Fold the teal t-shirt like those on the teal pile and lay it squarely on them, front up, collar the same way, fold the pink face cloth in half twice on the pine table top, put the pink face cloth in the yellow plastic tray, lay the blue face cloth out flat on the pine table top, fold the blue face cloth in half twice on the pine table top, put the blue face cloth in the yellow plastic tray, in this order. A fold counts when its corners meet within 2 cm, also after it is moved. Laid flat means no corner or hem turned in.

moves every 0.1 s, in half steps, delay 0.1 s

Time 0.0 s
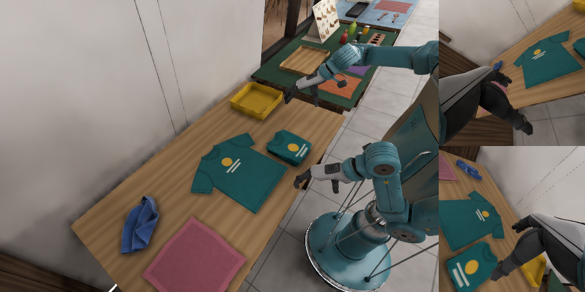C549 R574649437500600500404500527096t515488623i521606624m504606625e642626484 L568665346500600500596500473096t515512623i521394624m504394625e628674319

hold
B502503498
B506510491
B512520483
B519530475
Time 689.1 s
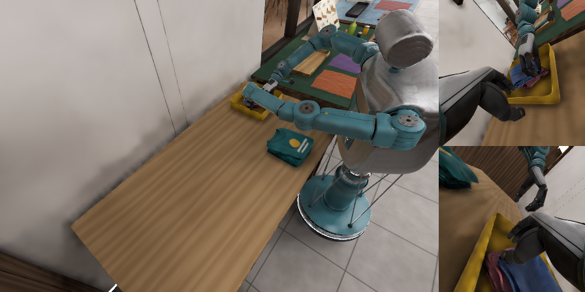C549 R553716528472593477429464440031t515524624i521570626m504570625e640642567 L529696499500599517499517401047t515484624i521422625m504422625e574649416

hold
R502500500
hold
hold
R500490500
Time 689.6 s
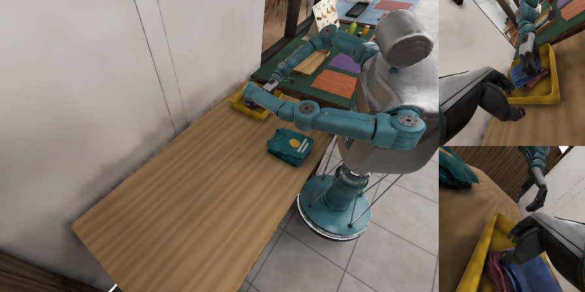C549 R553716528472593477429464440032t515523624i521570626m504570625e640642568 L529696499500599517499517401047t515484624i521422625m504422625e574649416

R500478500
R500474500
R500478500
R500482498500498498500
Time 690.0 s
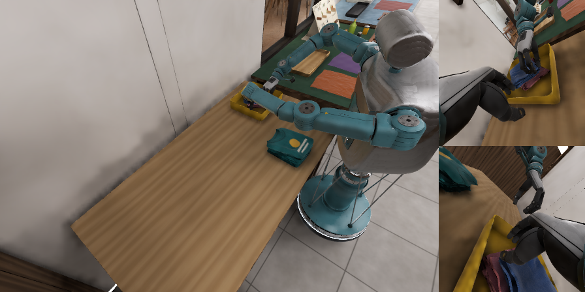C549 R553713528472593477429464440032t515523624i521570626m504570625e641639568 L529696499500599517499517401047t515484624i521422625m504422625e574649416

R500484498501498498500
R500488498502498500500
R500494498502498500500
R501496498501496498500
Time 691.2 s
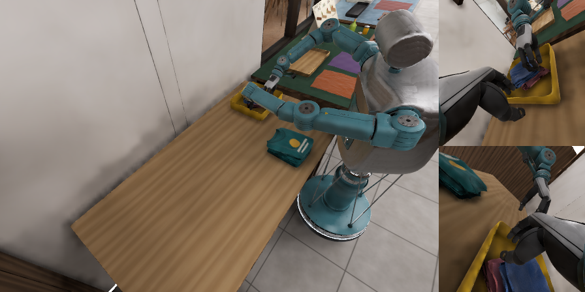C549 R556709525481596480434472431032t515523624i521570626m504570625e639633567 L529696499500599517499517401047t515484624i521422625m504422625e574649416

hold
R498510500502498500500
R496520499504496499500
R496526499503496497500
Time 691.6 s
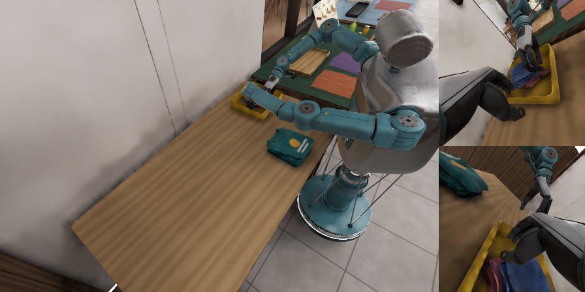C549 R556711525481596481434473430032t515523624i521570626m504570625e638634566 L529696499500599517499517401047t515484624i521422625m504422625e574649416

R498524499501496498500e489520497
R498522500501498498500e496520499
R498520500
R498518500
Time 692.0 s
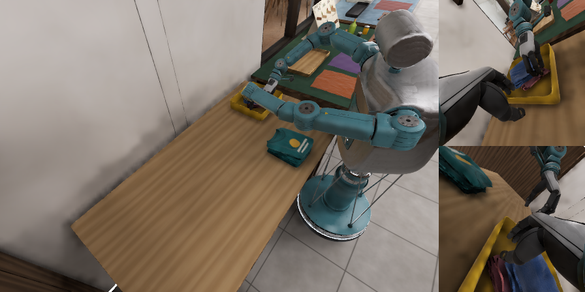C549 R555716525484597482435476428032t515523624i521570626m504570625e636637565 L529696500500599517499517401047t515484624i521422625m504422625e574649416

R498516500
R500514500
R500514500
R500512502
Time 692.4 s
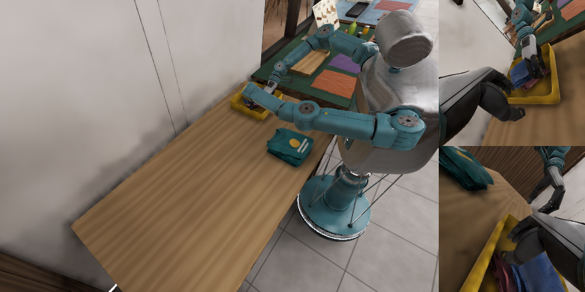C549 R555719525484597482435476428032t515523624i521570626m504570625e635640565 L529696499500599517499517401047t515484624i521422625m504422625e574649416

R500510502
R500506500
hold
R500502500
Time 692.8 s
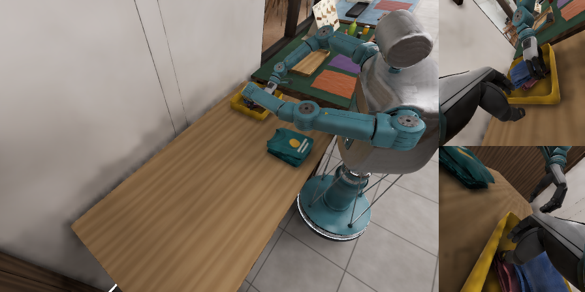C549 R555721525484597482435476428032t515523624i521570626m504570625e635641565 L529696499500599517499517401047t515484624i521422625m504422625e574649416

Rt499501500
hold
hold
R500502502
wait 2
R502502500t500499501
R504502499
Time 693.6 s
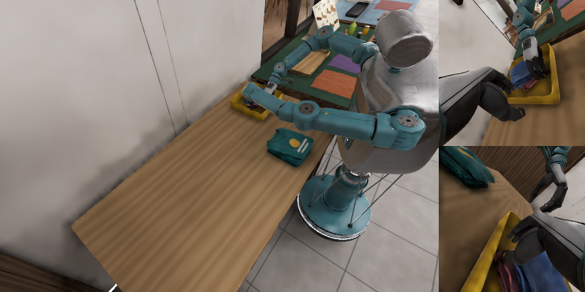C549 R555721525484597482435476428031t515525624i521570626m504570625e635641565 L529696499500599517499517401047t515484624i521422625m504422625e574649416

R506502499
R506500501t500499500
R508500500
R508500498t501498500
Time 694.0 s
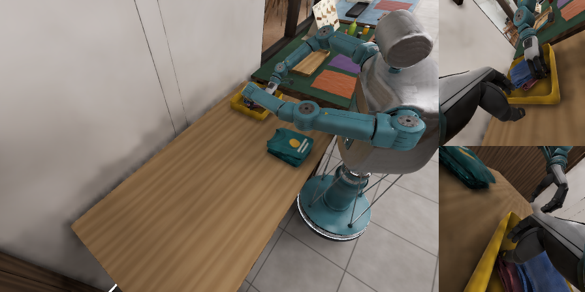C549 R556722525484597482435476428031t515524625i521570626m504570625e635641565 L529696499500599517499517401047t515484624i521422625m504422625e574649416

Rt501498500
hold
hold
R502494500
R504488499
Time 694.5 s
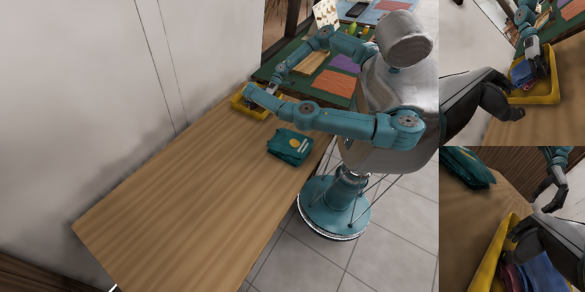C549 R557721525484597482435476428032t515523625i521570626m504570625e636641566 L529696499500599517499517401047t515484624i521422625m504422625e574649416

R502484500
R502482500t500500499
R501480498500502500500t500501500
R500478498
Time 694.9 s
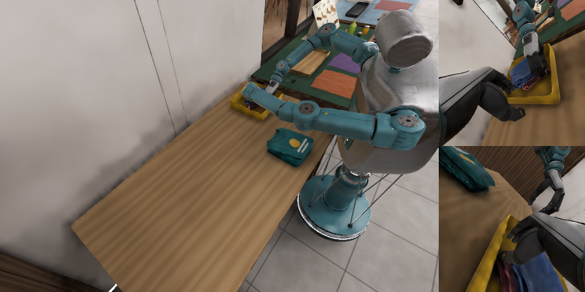C549 R558718525484597482435476428032t515523624i521570626m504570625e637639566 L529696499500599517499517401047t515484624i521422625m504422625e574649416

R496472501500504502500e509492504
R495468503499506502500e516492506
R494470508497508503500e514490505
R491472506495508503500
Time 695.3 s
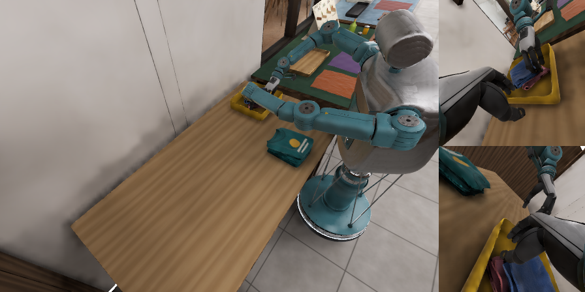C549 R557712525482597482432474431031t516524625i521570626m504570625e639636567 L529696499500599517499517401047t515484624i521422625m504422625e574649416

R487478507497508503500
R486484510497508503500
R484488510499508502500
R484492512499508502500
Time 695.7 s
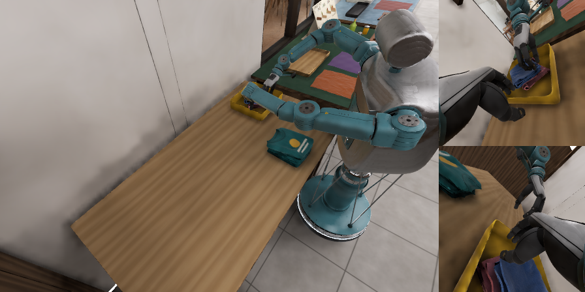C549 R554707527478596481429471436031t516524625i521570626m504570625e641635568 L529696499500599517499517401047t515484624i521422625m504422625e574649416

R482494513499510502500
R481496513499510502500
R485498508
hold
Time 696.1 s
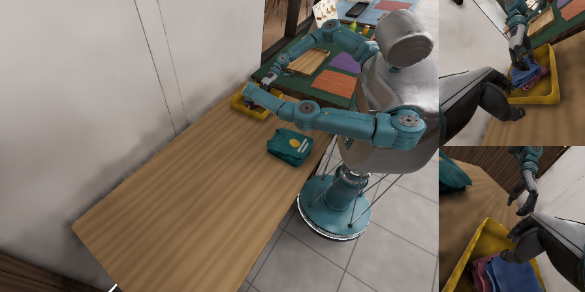C549 R550706530476595481425469441031t516524625i521570626m504570625e640635567 L529696499500599517499517401047t515484624i521422625m504422625e574649416

hold
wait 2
R509500504495506505500t500497500i500502500m500502500
R519502510492510510500t500494500i500506500m500506500
R521502511493510512500
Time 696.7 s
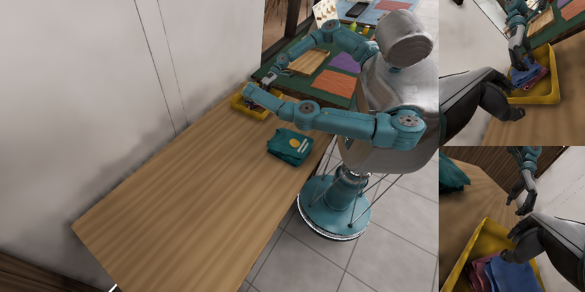C549 R551706530474595480425468442032t516523625i521571626m504571625e641636568 L529696499500599517499517401047t515484624i521422625m504422625e574649416

R519500510492508510500
R516500508492508510500
R515502511494508510500
R515504509494508508500
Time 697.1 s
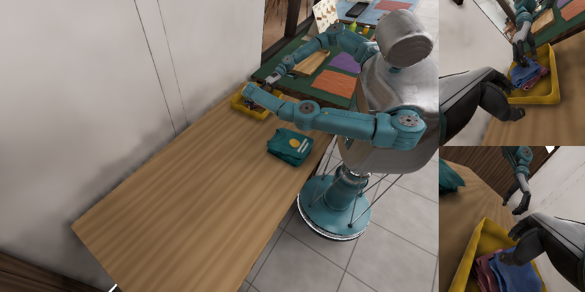C549 R554706532465591477424458450043t515518625i521576626m504576625e651642571 L529696499500599517499517401047t515484624i521422625m504422625e574649416

R513506509496508507500
R512510507496506507500
R510514508496506507500
R510518508495506505500
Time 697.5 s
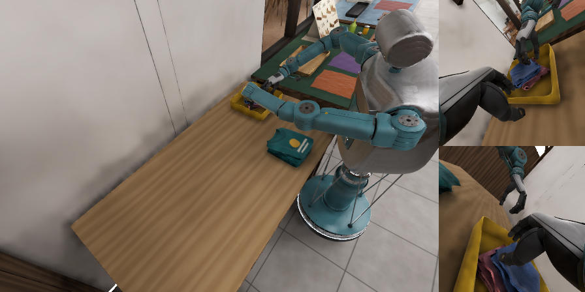C549 R557707534459588476424452456043t515518625i521576626m504576625e657647572 L529696499500599517499517401047t515484624i521422625m504422625e574649416

R510520506497506505500
R508522506497506505500
R506522507497504505500
R503516505499502504500
